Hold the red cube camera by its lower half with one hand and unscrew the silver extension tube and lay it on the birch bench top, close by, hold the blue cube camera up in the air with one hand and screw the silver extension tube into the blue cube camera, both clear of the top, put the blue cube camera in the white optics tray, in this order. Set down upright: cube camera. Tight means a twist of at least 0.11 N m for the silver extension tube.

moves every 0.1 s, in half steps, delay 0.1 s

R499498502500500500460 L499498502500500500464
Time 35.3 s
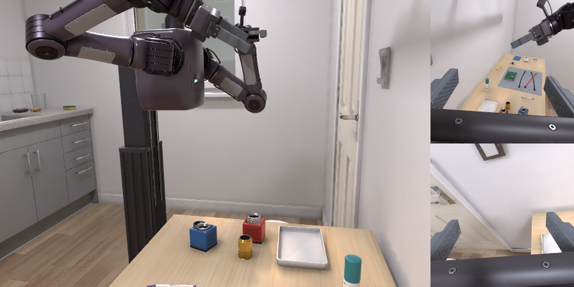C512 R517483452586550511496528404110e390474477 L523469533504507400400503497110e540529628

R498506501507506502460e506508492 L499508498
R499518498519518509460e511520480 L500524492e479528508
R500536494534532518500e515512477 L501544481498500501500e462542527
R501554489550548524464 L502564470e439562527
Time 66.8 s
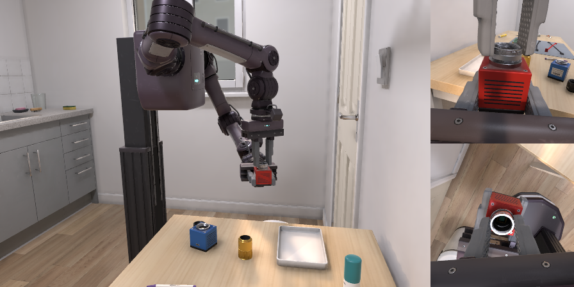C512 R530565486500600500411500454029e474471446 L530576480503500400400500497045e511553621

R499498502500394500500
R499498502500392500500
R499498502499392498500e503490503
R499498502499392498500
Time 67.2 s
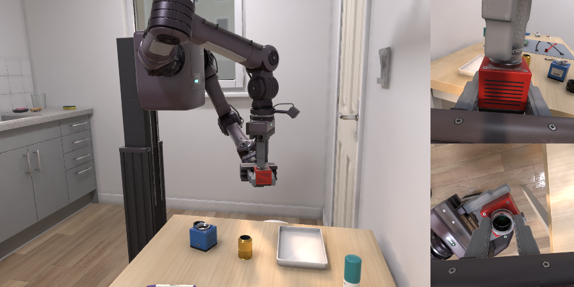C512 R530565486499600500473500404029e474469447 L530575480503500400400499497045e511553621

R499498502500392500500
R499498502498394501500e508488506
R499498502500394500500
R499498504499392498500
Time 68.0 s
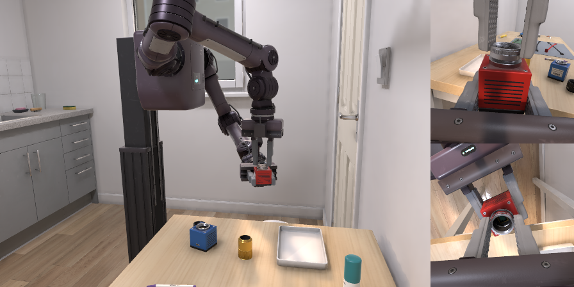C512 R530565486499600500598501479029e474467447 L530575480503500400400500497045e511553621

R499496504499400498500
R499492504500438500500
R499488502500478500500
hold
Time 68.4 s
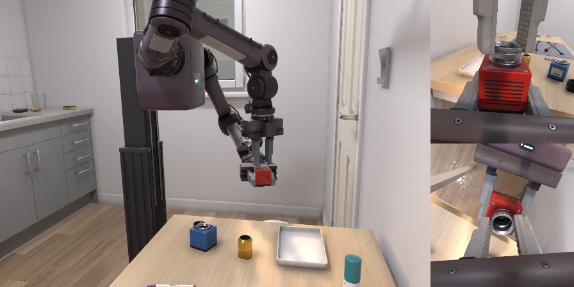C512 R530564486500600500590500544029e475465448 L530575480503500400400500497045e511553621

hold
hold
R499498502
Re501510498
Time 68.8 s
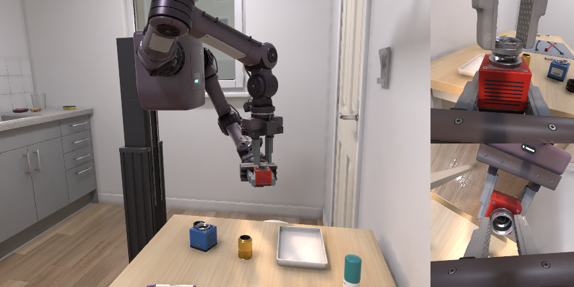C512 R530563486500600500589500546029e474465448 L530576479503500400400500497045e511553621

Re501518496
Re498524492
R498488501
R496474501500502500500
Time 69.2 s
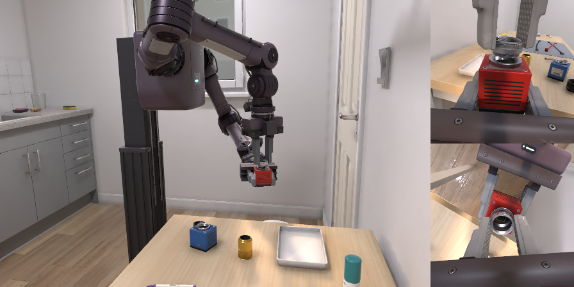C512 R530563486500600500589500546029e474468447 L530576479503500400400500497045e511553621

R485472483497516497500
R466480453495538489500
R452492430494554485500
R443504420493560483500
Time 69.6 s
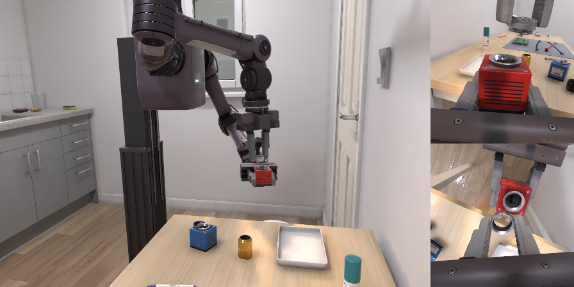C512 R525558479505600497596496528029e465470444 L530576480503500400400500497045e511553621

R456508437492548488500
R477504469494526493500
R493500489498512499500
R494500493498508499500
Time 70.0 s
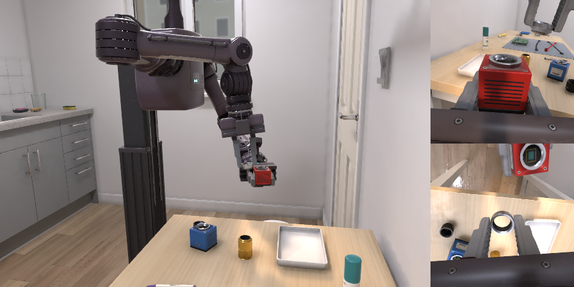C512 R517560468511599491599489499029e446480442 L530575479503500400400500497045e511553621

R492500492498506499500
R489500491499506498500
R491500490499508498500
R492500492499508498500
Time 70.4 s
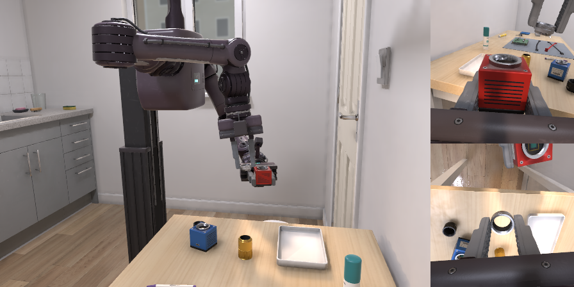C512 R516560465512599490599488493029e443482442 L530576479503500400400500497045e511553621

R493500496499508498500
R495502497499508496500
R495502495499508496500
R491500490499508498500
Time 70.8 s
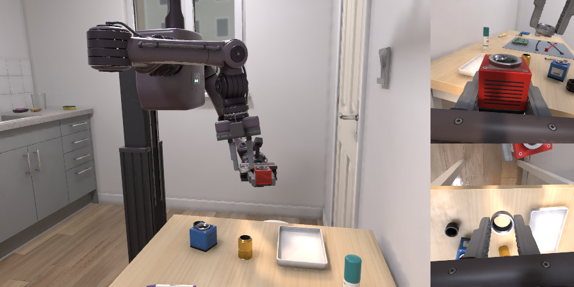C512 R515561464513598489598485487029e440484443 L530576480503500400400500497045e511553621

R488498487498508499500
R489498489498508499500e490506501
R492498492498508499500e490502501
R493498491498508499500e490502501
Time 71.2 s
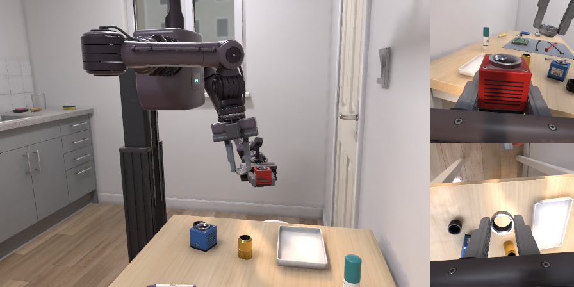C512 R513561461513598487597484481029e437486443 L530576479503500400400500497045e511553621

R484510480499520496500e478488504 Le501500496
R467532455500544494500e461486509
R454560438505568495500
R455588436510580499500
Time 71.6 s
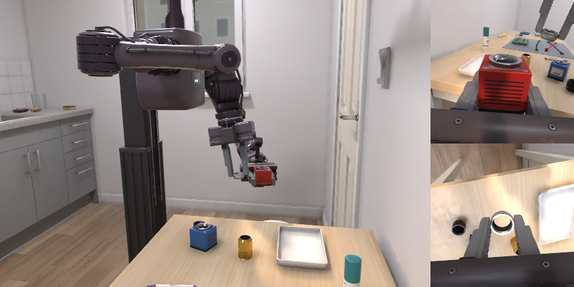C512 R510564457513598485593482467029e434486444 L530576480503500400400500497045e511553621

R467606455516572506500
R488600485522550511500
R499582502519534509500
R497560505514524506500
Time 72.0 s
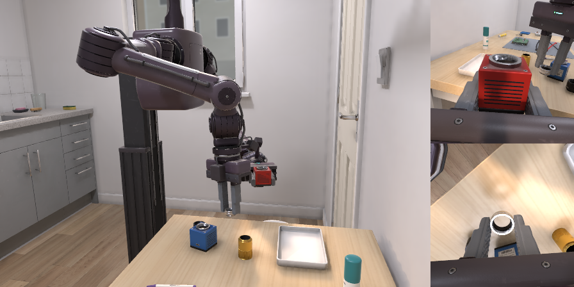C512 R505586448502600495567494426029e436486444 L530576479503500400400500497045e511553621

R495538505509514504500
R497520503
R499508502500502500517
R499502502
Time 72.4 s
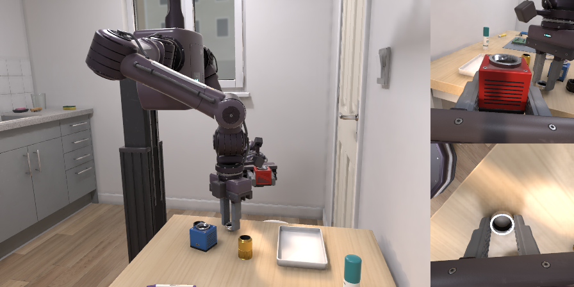C512 R505594449500600500560500420029e441487443 L530576480503500400400500497045e511553621

hold
hold
hold
hold
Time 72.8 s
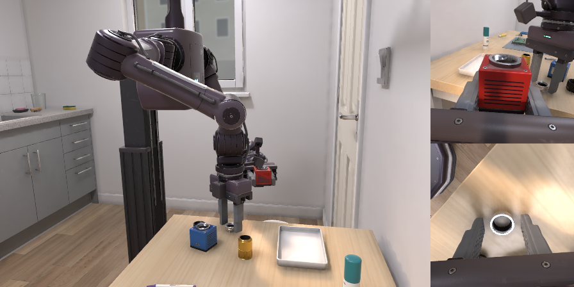C512 R505594449500600500560500420046e441488443 L530576479503500400400500497045e511553621

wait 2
R499482502
R499460502499502498518
R501430502497508488500
R504408505492518479500
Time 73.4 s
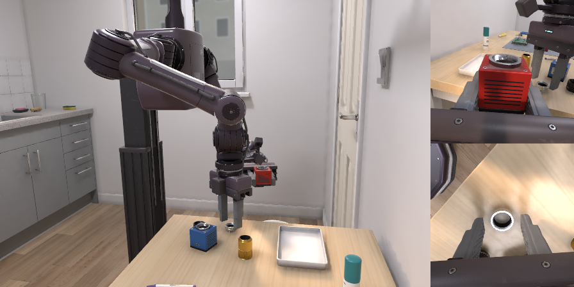C512 R505590449500600500560500420046e439487443 L530576479503500400400500497045e511553621

R512398520492526471500
R522402535495532468500
R539422558502534470500e472502510
R553446579510532475500e506510498
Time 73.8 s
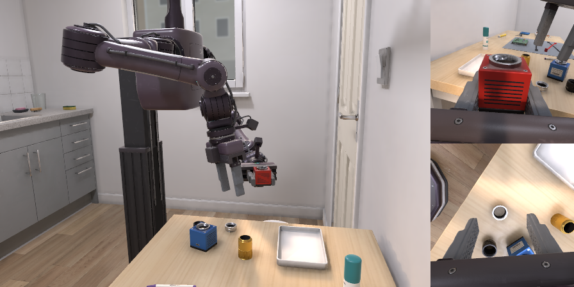C512 R508570452520598493542485411064e424483447 L530575480503500400400500497045e511553621

R558468590515530479500
R559482596520528484500
R558490598520526484500
R555494593519524485500
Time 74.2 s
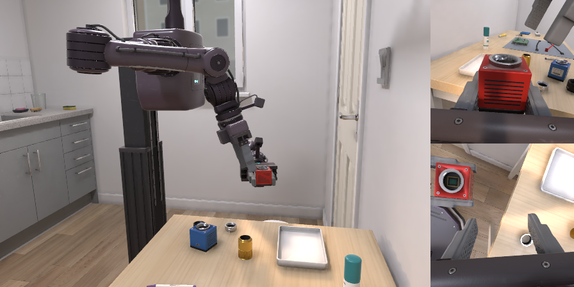C512 R520562471534594497518490402064e430485445 L530576479503500400400500497045e511553621

R540516570513518488500
R522538544509510493500
R510544520505504496500
R502536506501502498460
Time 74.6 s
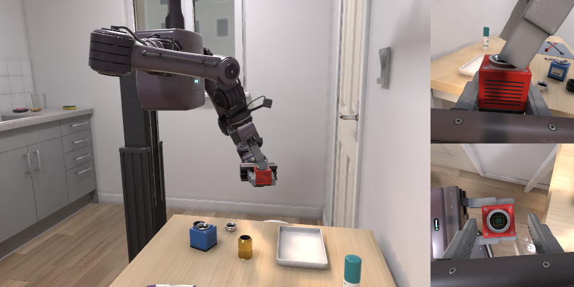C512 R530566485541591501504499400064e442486442 L530576480503500400400500497045e511553621

R496520501499500498460
R497504503500500500460
R499498502
hold
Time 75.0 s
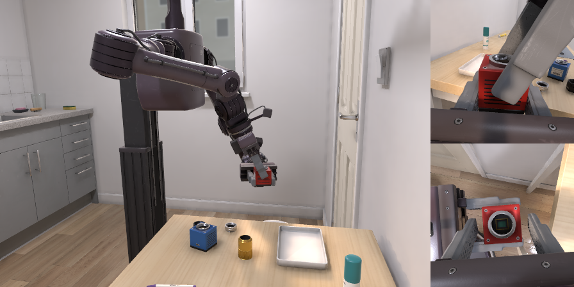C512 R530571486542591502503500400063e443487442 L530576479503500400400500497045e511553621

R499498502500500500460
R498498501500500500490
R499498502500500500490
R499498502500500500490
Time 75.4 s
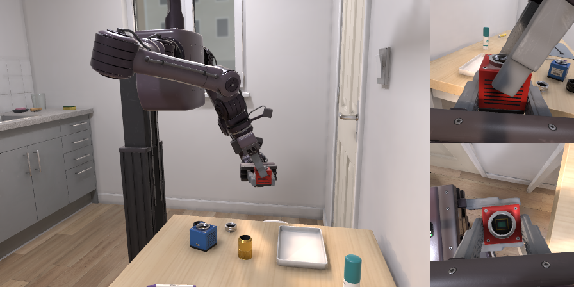C512 R530571486542591502503501400045e443487442 L530576479503500400400500497045e511553621

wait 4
L499498502499500498529
hold
hold
hold
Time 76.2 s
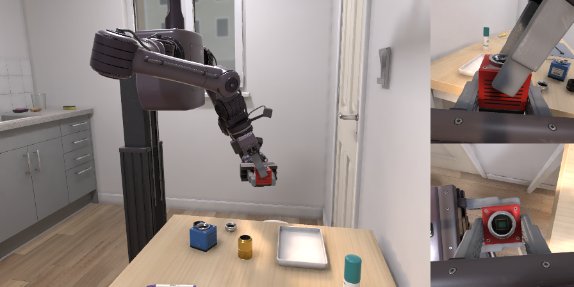C512 R530571486542591502503501400045e443487442 L530575479503500400400500497053e511553621

hold
hold
R498496494
R499494480499502498500
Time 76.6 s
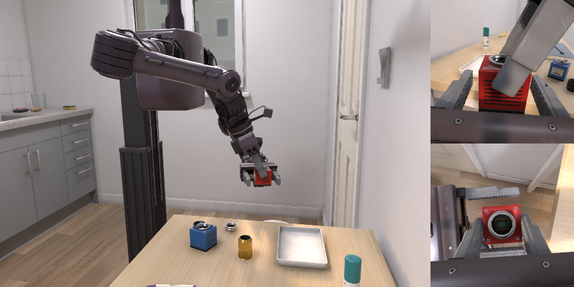C512 R530571486542591502503501400045e443487442 L530576479503500400400500497074e511553621

R498494455499508498500
R495494429500514500500
R490494410500516500500
R479494402498518501500
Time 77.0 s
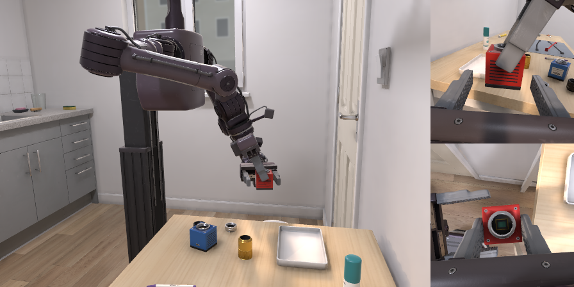C512 R529570473542591499496501400045e437486443 L530576479503500400400500497074e511553621

R472494400498518501500e446494515
R469496403500518500500e450498516
R468502405500520500500
R468514407498520501500
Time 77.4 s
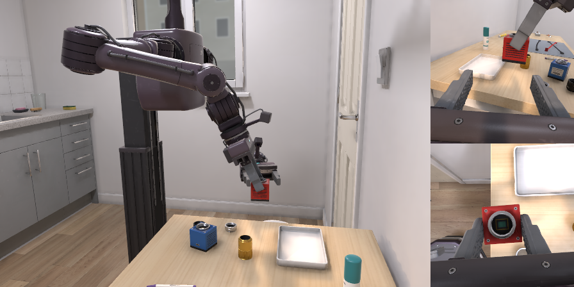C512 R524570451541591493482501402045e425484447 L530575479503500400400500497074e511553621

R475538424498518499500
R483566455499516498500
R491572482500512500500
R496556495
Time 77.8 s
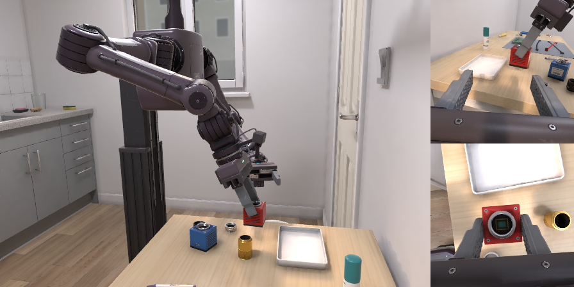C512 R519581437540591488469501405045e423483448 L530576479503500400400500497074e511553621

R499534502498504501500
R497520505
R499508504499500498513
R499502502
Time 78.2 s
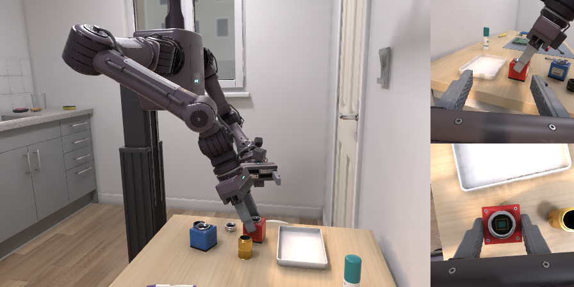C512 R519588437540591486467500406045e427484446 L530576479503500400400500497074e511553621

hold
hold
hold
hold
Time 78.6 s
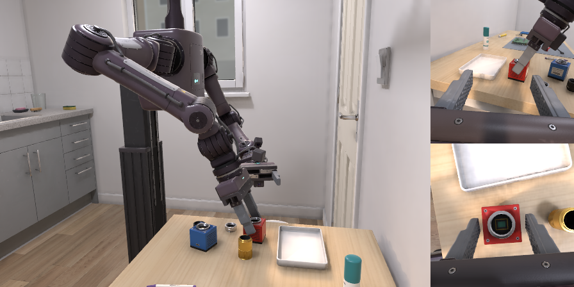C512 R519589437540591486467500405058e427484446 L530576479503500400400500497074e511553621

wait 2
R499482502
R496464501500500500506
R483444498500504500500e464498512
R464434496501510502500e450496522
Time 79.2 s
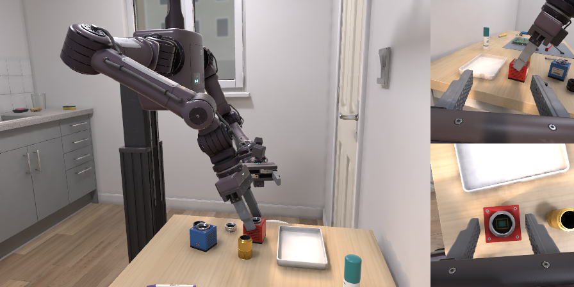C512 R519585436540591486467500405058e425484447 L530576479503500400400500497074e511553621

R432456487501518502500e438494530
R407488480501524502500
R399506478503526503500
R405508480503524503500
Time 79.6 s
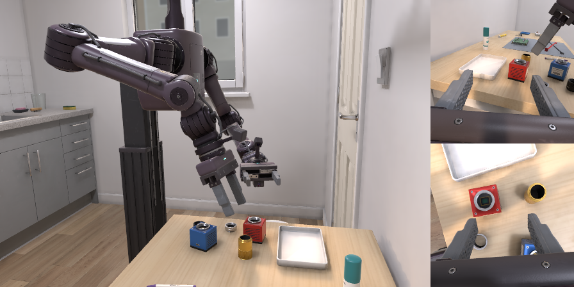C512 R502577433536591481453500411064e408481456 L530576480503500400400500497074e511553621

R430504486501518502500
R456502491499510502500e475496521
R479500498500504500500
R494498500500502500500
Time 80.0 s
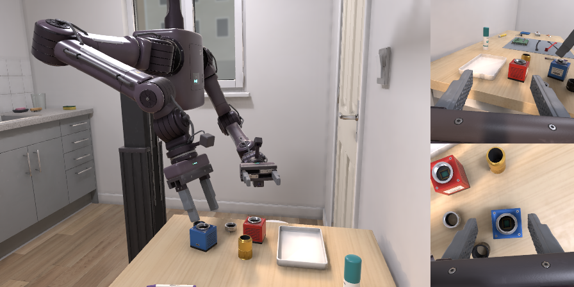C512 R490578430533592478444500417064e402479461 L530576480503500400400500497074e511553621

hold
R499498502
hold
hold
